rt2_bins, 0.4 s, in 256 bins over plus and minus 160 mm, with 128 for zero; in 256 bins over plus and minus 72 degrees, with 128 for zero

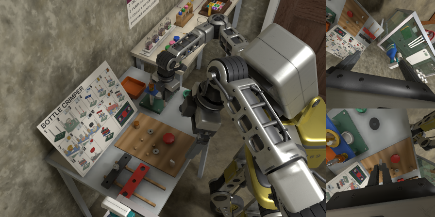R 356 -316 979, 1 0 -100, -72 70 0, 10. L 316 119 1349, 29 -1 -96, 0 100 -1, 110. Base. Camera 386 533 1953, -1 -63 -78, -100 3 0

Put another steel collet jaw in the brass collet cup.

0 143 45 135 128 129 143 255 128 128 128 128 128 128 0 128 128 128
